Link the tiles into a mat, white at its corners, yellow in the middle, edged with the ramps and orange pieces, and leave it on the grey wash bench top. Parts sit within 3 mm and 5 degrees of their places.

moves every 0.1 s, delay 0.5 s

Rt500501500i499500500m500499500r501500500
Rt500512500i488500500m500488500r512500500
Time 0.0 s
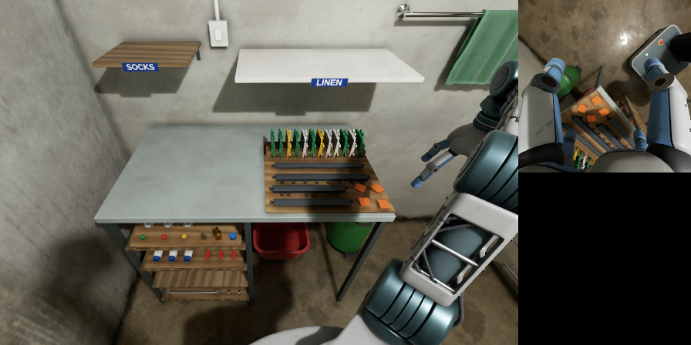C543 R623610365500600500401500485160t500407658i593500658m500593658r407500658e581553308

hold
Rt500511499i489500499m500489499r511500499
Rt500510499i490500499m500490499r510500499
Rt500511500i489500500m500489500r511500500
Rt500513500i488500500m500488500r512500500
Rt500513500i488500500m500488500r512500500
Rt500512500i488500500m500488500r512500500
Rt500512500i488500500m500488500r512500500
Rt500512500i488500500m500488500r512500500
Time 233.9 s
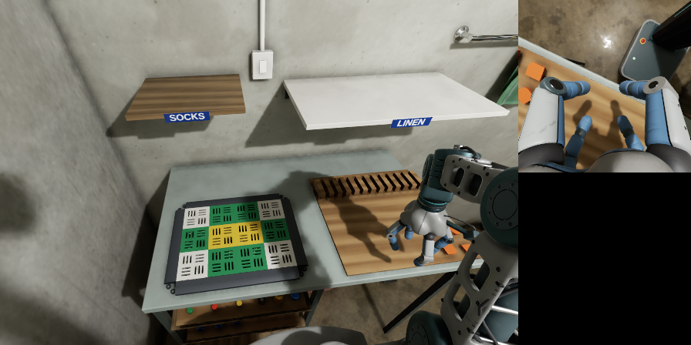C543 R613653341509598483404513526071t500455657i545500657m500545658r455500657e582554295

R538504507497512498500
R525507506498508498500
R514508503499505498500
R505506502
hold
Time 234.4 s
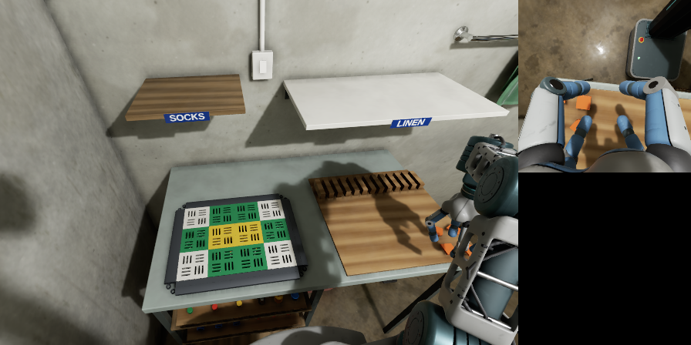C543 R642652344504596474418518554071t500455657i545500657m500545658r455500657e596566312

R500500500
hold
hold
R500508501
R500518501499500500500
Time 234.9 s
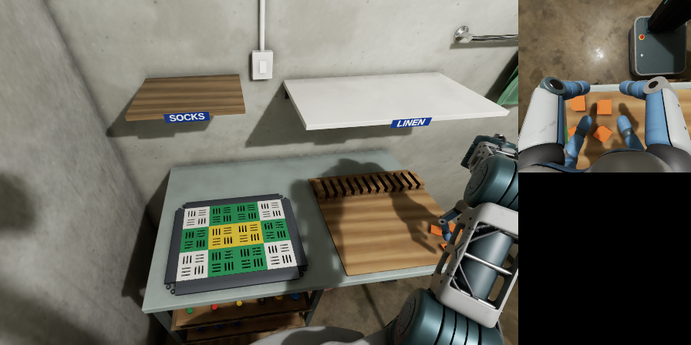C543 R649655345503596471423520561071t500455657i545500657m500545658r455500657e601571318

R500525500
R500527500
R500523500
R500517500
R500509500
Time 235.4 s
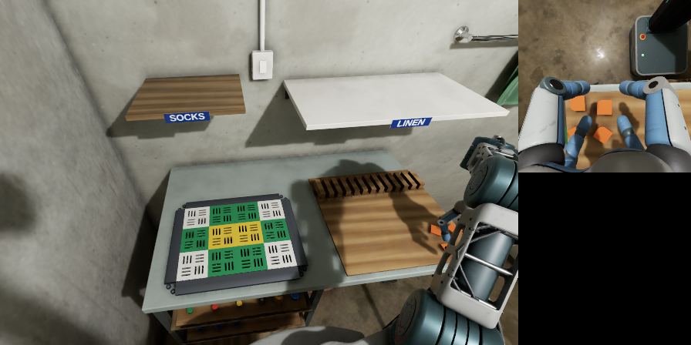C543 R649659345503596471423521560071t500455657i545500657m500545658r455500657e601572318

hold
hold
hold
Rm500496501r504500501
hold
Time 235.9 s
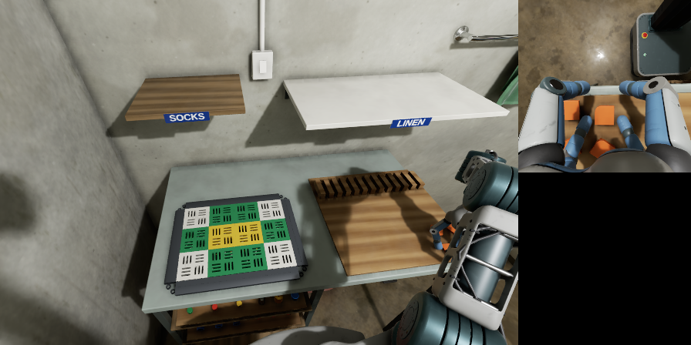C543 R649669345503595470423521560071t500455657i545500657m500545658r455500657e603576319

Rm500496500
Rm500495500r505500500
Rm500494499r506500499
hold
Rm500495499r505500499
Rm500495500r505500500
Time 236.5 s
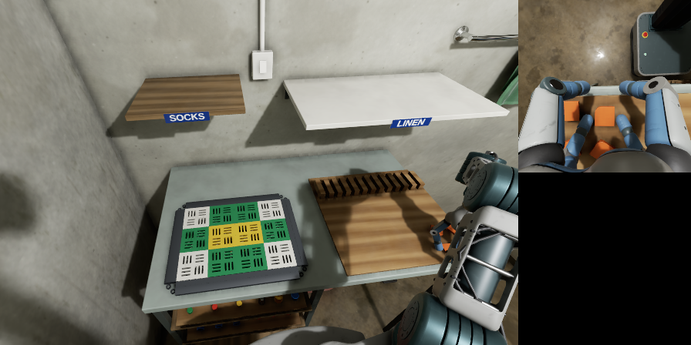C543 R649669345503596471423521560067t500455657i545500657m500541658r458500658e604576319

hold
hold
Rm500494499r505500499
Rm500493498r506500499
Rm500492498r508500498
R500496500
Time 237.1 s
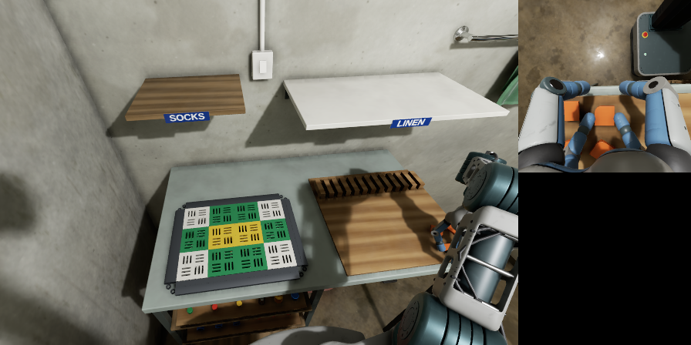C543 R649669345503596471423521560062t500455657i545500657m500536658r464500658e604576319

R500489500e498499496
R499480500
R498474499500501501500
R493474499500502501500
R484480498500503501500
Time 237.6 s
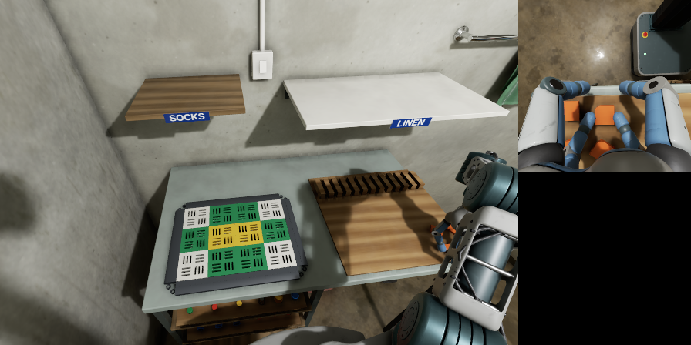C543 R649669345503596471423521560061t500455657i545500657m500534658r464500658e603575319

R472487497500505501500
R460493495500508501500
R451497494500510502500
R445499493501511503500
R443500493501512503500e485484474
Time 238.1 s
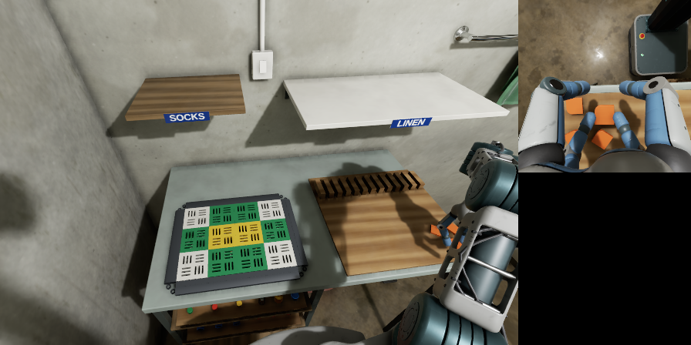C543 R647658345502596471424520562060t500455657i545500657m500534658r464500658e600571316

R443500492501512503500
R443499492501512504500
R442499493501512504500
R442500493500512504500
R442500493500511504500
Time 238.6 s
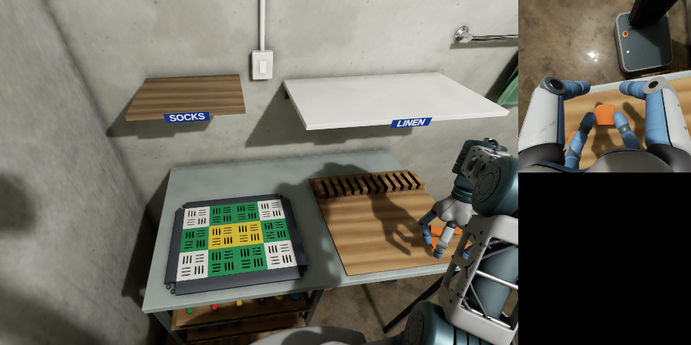C543 R624655342495596472434518573060t500455657i545500657m500534658r464500658e591561305

R443500493501511504500
R443500493501512504500
R442500493501512504500
R442500494501512504500
R442500494501512504500
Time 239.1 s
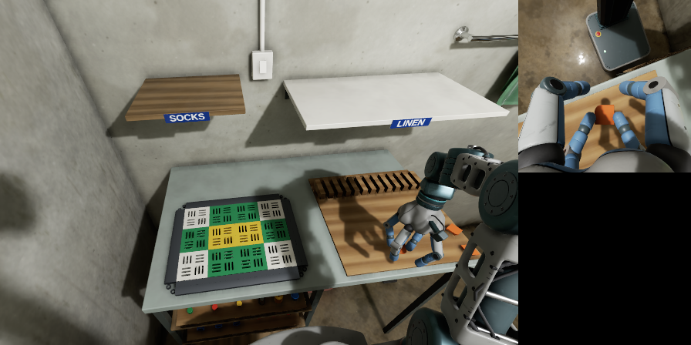C543 R594655339486596475450515585060t500455657i545500657m500534658r464500658e583555296

R442499493500512504500
R442499493500511503500
R442500493501511503500
R442500493501512504500e494500495
R442500493501512504500e496502498
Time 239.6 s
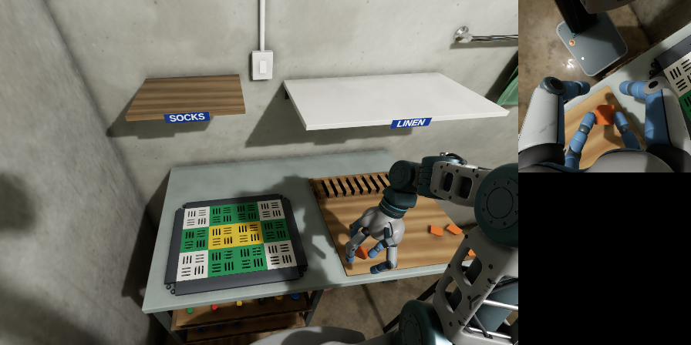C543 R564656335477595480468512594060t500455657i545500657m500534658r464500658e575551290

R443499493501511504500e494502500
R442499493501511503500
R441500494500512503500
R441500493500512504500
R442499493501512504500
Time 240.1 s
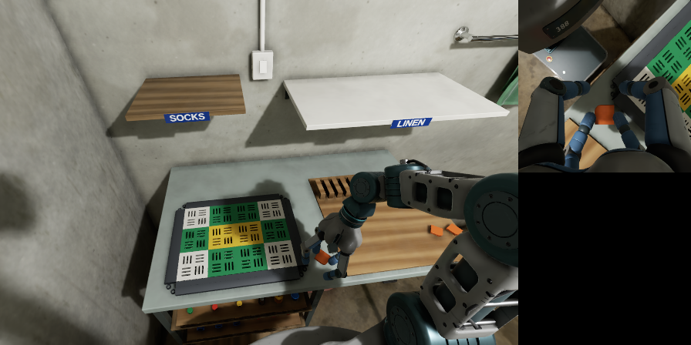C543 R534655331470594487488510599060t500455657i545500657m500534658r464500658e570550287

R442499493501511503500
R441499493501511503500
R441500493501511503500
R441499493501512504500
R441499493501512504500
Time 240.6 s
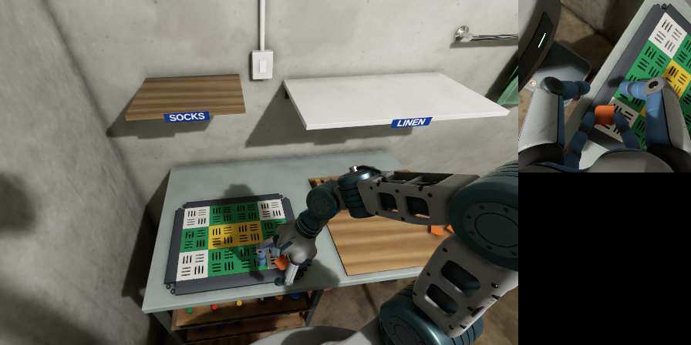C543 R505655328464593494508509599060t500455657i545500657m500534658r464500658e564549291

R441500493501511503500e462506509
R440500492502511503500
R441499492502512503500
R441499493501512503500
R444502493501511503500
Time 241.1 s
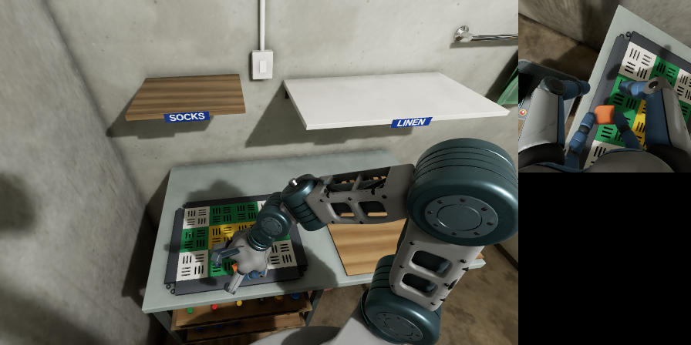C543 R475655324459591503528509596060t500455657i545500657m500534658r464500658e550550300

R449505493501510503500
R458511494501508503500
R469518497501506502500
R482521499
R491519499501501501500
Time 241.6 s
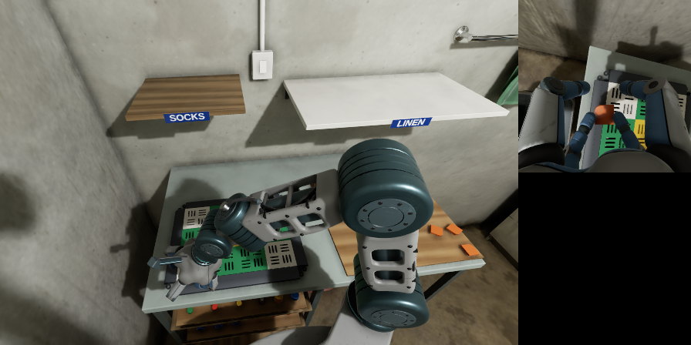C543 R445655321458590513546509588060t500455657i545500657m500534658r464500658e528555302

R497512500
R500505500500500501500
hold
hold
hold
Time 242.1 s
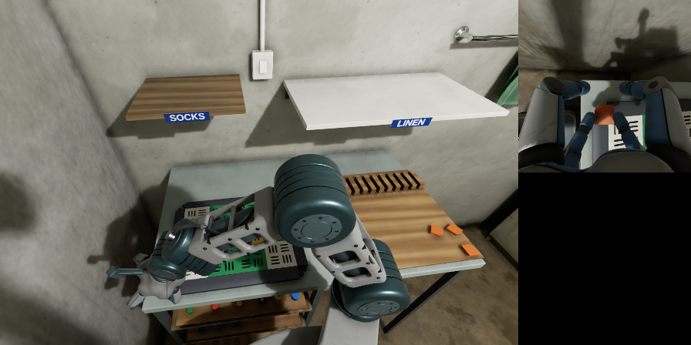C543 R429663319457589519555509583060t500455657i545500657m500534658r464500658e512561302

R501504499
R502508499500501500500
R502510499
R502509499
R503506499
